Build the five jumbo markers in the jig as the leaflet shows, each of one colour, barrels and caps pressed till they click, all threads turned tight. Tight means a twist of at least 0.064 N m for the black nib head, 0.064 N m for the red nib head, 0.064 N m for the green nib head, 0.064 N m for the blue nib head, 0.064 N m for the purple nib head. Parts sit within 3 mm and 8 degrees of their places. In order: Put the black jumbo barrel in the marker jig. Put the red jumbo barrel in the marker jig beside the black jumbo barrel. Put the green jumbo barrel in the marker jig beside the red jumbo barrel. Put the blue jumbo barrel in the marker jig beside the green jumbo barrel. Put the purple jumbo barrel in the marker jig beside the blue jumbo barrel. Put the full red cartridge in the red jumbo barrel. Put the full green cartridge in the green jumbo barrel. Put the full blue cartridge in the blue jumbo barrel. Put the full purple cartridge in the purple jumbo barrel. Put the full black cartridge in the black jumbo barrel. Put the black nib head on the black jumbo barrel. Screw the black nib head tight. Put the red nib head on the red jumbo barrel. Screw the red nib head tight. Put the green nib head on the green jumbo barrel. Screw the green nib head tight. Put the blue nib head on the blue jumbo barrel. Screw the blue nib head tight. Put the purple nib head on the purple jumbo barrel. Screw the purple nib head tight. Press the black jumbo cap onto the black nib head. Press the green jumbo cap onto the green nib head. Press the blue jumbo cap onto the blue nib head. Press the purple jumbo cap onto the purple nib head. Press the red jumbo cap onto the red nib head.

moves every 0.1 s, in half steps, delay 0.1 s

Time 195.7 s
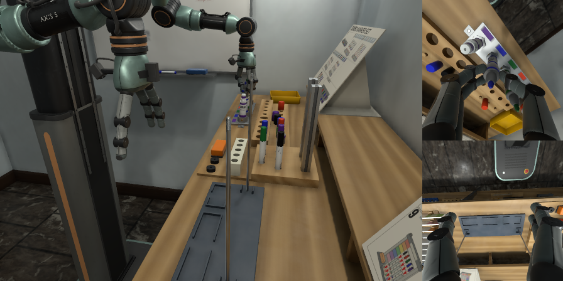C524 R468551374500600500522500598126t500425646i512574647m488574647e391503390 L536569531500600499456501590019t500519645i512482646m488483646e459495548

L500500500500612500500
L498498499501614498500
L498500499501614498500
L500500497500614500500
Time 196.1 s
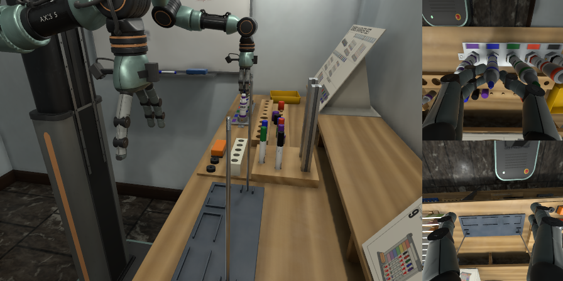C524 R468551374500600500522500598126t500425646i512574647m488574647e391503390 L536569531500600500537500593019t500518645i512482646m488483646e459495548

L500500497500616500500
L498500499498614499500
L498500499498614499500t500493498
L498500499500594500500t500492497
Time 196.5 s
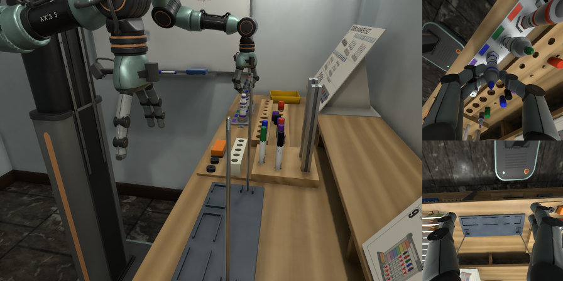C524 R468551374500600500522500598126t500425646i512574647m488574647e391503390 L536569531500600500594500534019t500518645i512482646m488483646e460495547

L500500497500550500500
Li500509497m500502499
Li500510497
hold
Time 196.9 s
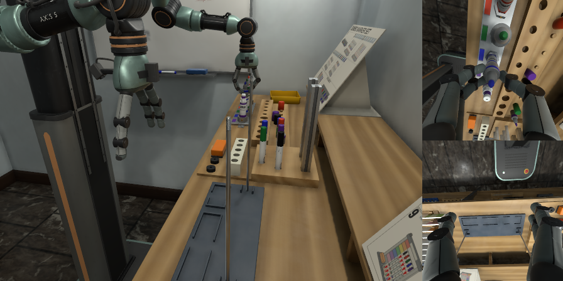C524 R468551374500600500522500598126t500425646i512574647m488574647e391503390 L536569531500600500600500492018t500518645i512480647m488485646e460495547

L499498502t500496499i500506499m500501500
L499496502500498500500t500499500i500501500m500501500
L500492500t500501500i500499500m500499500
L500488500t500503500i500497500m500497500
L499474502t500504500i500496500m500496500
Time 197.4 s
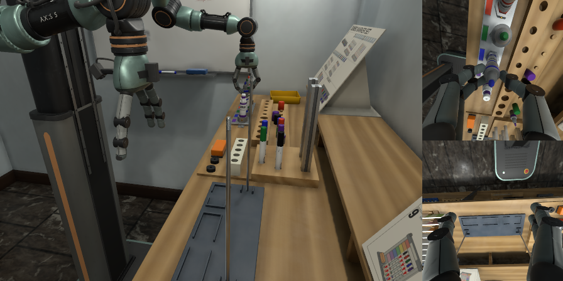C524 R468551374500600500522500598126t500425646i512574647m488574647e391503390 L536569531500600500600500493021t500519646i512479647m488484646e460495547

L497454500t500507500i500493500m500492500
L502446486500480500500t500509500i500492500m500487500
L511454459500442500500m500490501
L521472432500412500500t500505500
